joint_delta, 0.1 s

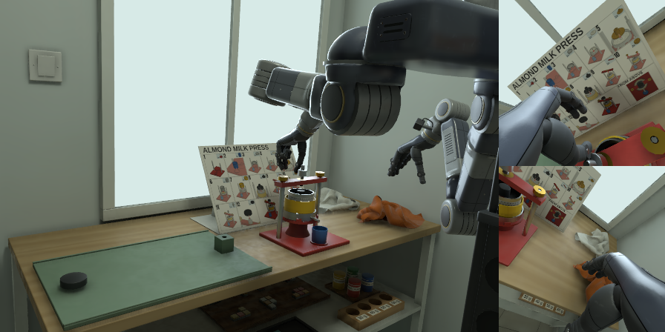R joints 37 27 -3 119 24 -113 -19, 416 -347 222, 0 0 -100, 100 1 0, 96, tips 15 -12 123, 21 106 124, 4 106 125, -13 107 122, -28 104 102. L joints -7 95 -104 53 66 -72 79, 633 -65 220, 0 0 -100, -98 -20 0, 44, tips 9 -23 123, 24 -81 126, 6 -82 125, -10 -40 66, -21 -39 60. Torso joints 574. Base. Camera -409 696 452, 85 -49 -18, -49 -87 6

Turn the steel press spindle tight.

R501501501502502497500500 L473509480503512466564508t510509501i500500500m500500500r500500500l500500500 T499 B500500500
